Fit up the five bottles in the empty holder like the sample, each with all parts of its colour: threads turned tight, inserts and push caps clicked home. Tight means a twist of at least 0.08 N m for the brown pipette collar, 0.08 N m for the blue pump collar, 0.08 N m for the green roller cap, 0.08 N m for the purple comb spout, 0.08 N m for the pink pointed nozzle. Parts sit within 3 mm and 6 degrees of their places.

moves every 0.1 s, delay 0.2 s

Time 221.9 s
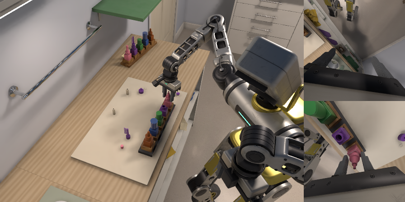C545 R522732490500600500420500560038e575650530 L553659327500600500536500407110e621614303

R500500500500445500500e500502500
R500500500500446500500
R500500500500446500500
R500500500500446500500
R500500500500446499500e500502501
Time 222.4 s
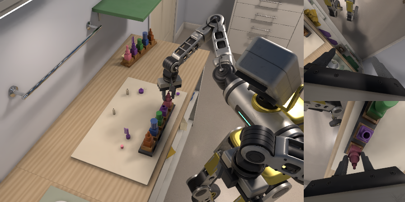C545 R522732490500600500408500461038e575650530 L553659327500600500536500407110e621615303

R500500501500446499500
R499500500499448500500
R500500500500457500500
R500500500500469500483
R500500500500484500500
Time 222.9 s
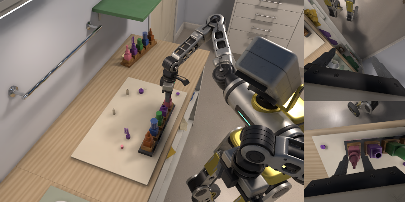C545 R522732490500600500485500401038e575649530 L553659327500600500536500407110e621614303

R500500500500495500500
hold
hold
hold
R500500500500512500500
R500500500500525500500e501503501
